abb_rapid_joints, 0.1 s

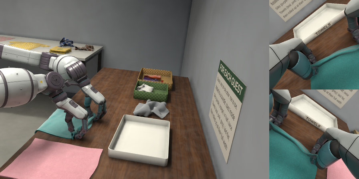R joints 125 36 -95 95 56 -70 71, 872 -92 821, -3 0 -100, 100 -7 -3, 2, tips 22 46 151, 29 69 153, 6 70 153. L joints 108 33 -71 89 49 -75 48, 902 89 820, -3 0 -100, -100 9 3, 3, tips 22 -46 152, 30 -70 154, 6 -69 153. Torso joints 292. Base. Camera 1212 -1054 1402, -9 94 -33, 99 13 9
T_ROB_R: MoveAbsJ [125.1,35.8,-95.5,94.8,55.9,-70.4,70.5], vmax, fine, tool0;
T_ROB_R: g_MoveTo 2.5;
T_ROB_R: Set_thumb [21.9,46.5,151.4];
T_ROB_R: Set_index [29.2,69.1,153.5];
T_ROB_R: Set_middle [5.7,69.5,153.1];
T_ROB_L: MoveAbsJ [108.2,33.1,-70.6,89.0,49.3,-75.1,48.4], vmax, fine, tool0;
T_ROB_L: g_MoveTo 3.0;
T_ROB_L: Set_thumb [22.0,-46.1,151.8];
T_ROB_L: Set_index [30.0,-69.7,154.1];
T_ROB_L: Set_middle [6.0,-69.3,153.5];
Set_torso [291.9];
Set_base [0.0,0.0,0.0];

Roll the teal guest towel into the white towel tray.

T_ROB_R: MoveAbsJ [125.3,35.8,-95.3,94.9,56.2,-70.6,70.3], vmax, fine, tool0;
T_ROB_R: g_MoveTo 0.0;
T_ROB_R: Set_thumb [22.2,53.0,149.3];
T_ROB_R: Set_index [29.1,63.1,151.4];
T_ROB_R: Set_middle [5.8,68.5,152.8];
T_ROB_L: MoveAbsJ [108.4,33.1,-70.5,89.1,49.4,-75.3,48.4], vmax, fine, tool0;
T_ROB_L: g_MoveTo 0.3;
T_ROB_L: Set_thumb [23.0,-55.1,149.7];
T_ROB_L: Set_index [29.5,-63.8,151.7];
T_ROB_L: Set_middle [6.2,-66.8,152.5];
Set_base [0.0,0.1,0.0];
